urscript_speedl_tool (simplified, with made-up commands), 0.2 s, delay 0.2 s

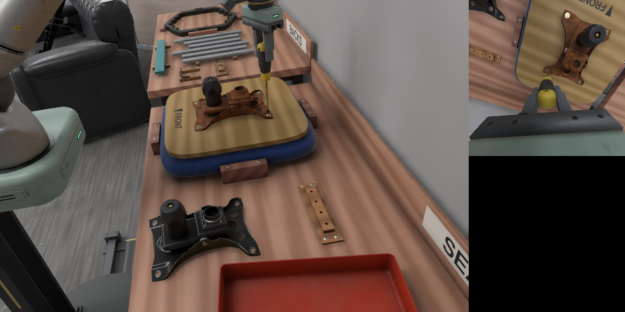R 38 361 943, 0 100 -1, -53 1 85, 31. Base. Camera 624, -7 58 81, 99 11 0

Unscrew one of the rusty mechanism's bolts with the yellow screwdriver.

speedl(in_tool([0.000, -0.006, 0.001, 0.00, 0.01, 2.26]), a=5)
rq_move(205)
set_base([0.000, 0.000, 0.00])
